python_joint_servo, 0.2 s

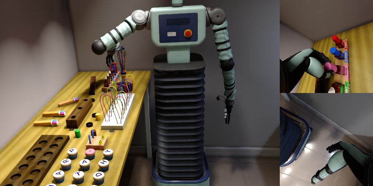R joints -11 13 -1 44 35 -50 17, 55 -335 555, -67 24 -70, 64 -27 -71, 81, tips 13 -10 103, 18 89 104, 3 90 105. L joints -37 56 14 128 53 -83 83, 228 484 939, -10 -8 -99, -74 -66 13, 18, tips 13 -23 104, 20 -54 105, 5 -54 105. Torso joints 372. Base. Camera -1933 83 1588, 92 9 -37, 7 -100 -6
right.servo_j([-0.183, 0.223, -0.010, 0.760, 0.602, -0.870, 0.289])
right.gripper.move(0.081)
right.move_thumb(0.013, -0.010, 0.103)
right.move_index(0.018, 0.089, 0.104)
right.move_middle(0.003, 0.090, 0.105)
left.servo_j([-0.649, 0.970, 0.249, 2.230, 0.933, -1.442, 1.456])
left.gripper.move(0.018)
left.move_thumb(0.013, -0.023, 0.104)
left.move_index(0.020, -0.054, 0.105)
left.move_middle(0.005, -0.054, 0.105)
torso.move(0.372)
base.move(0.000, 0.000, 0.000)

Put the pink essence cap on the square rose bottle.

left.servo_j([-0.640, 0.956, 0.228, 2.213, 0.907, -1.426, 1.446])
left.gripper.move(0.004)
left.move_thumb(0.015, -0.036, 0.101)
left.move_index(0.019, -0.046, 0.103)
left.move_middle(0.005, -0.049, 0.103)
